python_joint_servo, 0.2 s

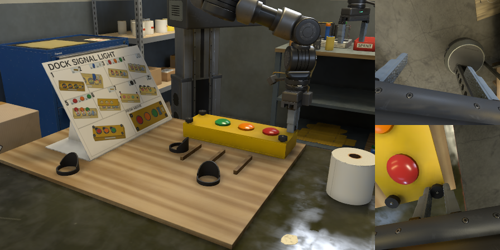R joints 80 -2 -108 61 -70 -1 -55, 560 -31 75, 0 0 -100, -49 87 0, 23. L joints -18 119 4 136 -59 8 144, 322 463 283, 0 0 -100, 0 -100 0, 110. Torso joints 832. Base. Camera 1330 -778 458, -84 42 -34, 45 89 0
right.servo_j([1.394, -0.036, -1.878, 1.069, -1.222, -0.014, -0.956])
right.gripper.move(0.023)
left.servo_j([-0.321, 2.082, 0.065, 2.374, -1.024, 0.136, 2.513])
left.gripper.move(0.110)
torso.move(0.832)
base.move(0.000, 0.000, 0.000)

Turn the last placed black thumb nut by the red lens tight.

right.servo_j([1.343, -0.023, -1.755, 1.046, -1.301, -0.109, -0.435])
right.gripper.move(0.013)
left.servo_j([-0.317, 2.080, 0.062, 2.377, -1.025, 0.133, 2.514])
